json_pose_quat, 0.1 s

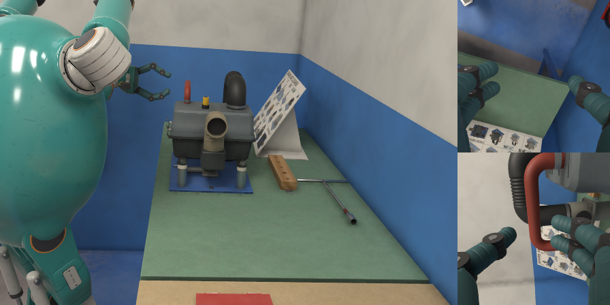R 435 5 274, 70 -71 -4, -1 4 -100, 35, tips 0 -27 146, 12 26 146, -12 25 146. L 505 342 376, 0 0 -100, 50 87 0, 72, tips 0 45 146, 12 -44 147, -12 -44 147. Base. Camera -617 -1119 572, 74 59 -32, 64 -76 7
{"right": {"position": [0.435, 0.005, 0.274], "rotation": [0.269, -0.267, 0.670, -0.639], "gripper": 0.035, "thumb": [0.000, -0.027, 0.146], "index": [0.012, 0.026, 0.146], "middle": [-0.012, 0.025, 0.146]}, "left": {"position": [0.505, 0.342, 0.376], "rotation": [0.001, -0.259, -0.966, -0.002], "gripper": 0.072, "thumb": [0.000, 0.045, 0.146], "index": [0.012, -0.044, 0.147], "middle": [-0.012, -0.044, 0.147]}, "base": [0.000, 0.000, 0.000]}

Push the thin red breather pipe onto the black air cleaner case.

{"right": {"position": [0.423, 0.016, 0.274], "rotation": [0.269, -0.266, 0.669, -0.639], "gripper": 0.036, "thumb": [0.000, -0.027, 0.145], "index": [0.012, 0.026, 0.147], "middle": [-0.012, 0.026, 0.146]}, "left": {"position": [0.505, 0.341, 0.376], "thumb": [0.000, 0.046, 0.145], "index": [0.012, -0.045, 0.147], "middle": [-0.012, -0.045, 0.147]}}
